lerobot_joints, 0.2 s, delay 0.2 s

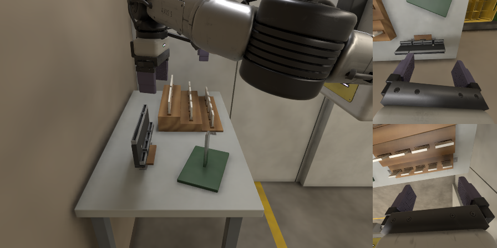R joints 88 74 -79 117 94 -98 44, 428 -384 239, 0 0 -100, 0 -100 0, 94. L joints 99 22 -89 81 98 -96 46, 587 89 285, 0 0 -100, 23 97 0, 84. Torso joints 324. Base. Camera 523 624 474, -3 -87 -50, -100 2 2
{"right_j1.pos": 88.2, "right_j2.pos": 73.7, "right_j3.pos": -79.4, "right_j4.pos": 117.5, "right_j5.pos": 93.6, "right_j6.pos": -98.2, "right_j7.pos": 44.0, "right_grip.pos": 100, "left_j1.pos": 99.1, "left_j2.pos": 22.5, "left_j3.pos": -88.7, "left_j4.pos": 80.8, "left_j5.pos": 97.6, "left_j6.pos": -96.0, "left_j7.pos": 45.5, "left_grip.pos": 89, "t1.pos": 324.3, "forward.pos": 0.0, "left.pos": 0.0, "turn_left.pos": 0.0}

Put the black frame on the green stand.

{"right_j1.pos": 88.2, "right_j2.pos": 73.7, "right_j3.pos": -79.4, "right_j4.pos": 117.5, "right_j5.pos": 93.6, "right_j6.pos": -98.1, "right_j7.pos": 44.0, "right_grip.pos": 100, "left_j1.pos": 94.1, "left_j2.pos": 15.6, "left_j3.pos": -90.0, "left_j4.pos": 71.9, "left_j5.pos": 93.6, "left_j6.pos": -92.4, "left_j7.pos": 4.4, "left_grip.pos": 38, "t1.pos": 324.9, "forward.pos": 0.0, "left.pos": 0.0, "turn_left.pos": 0.0}
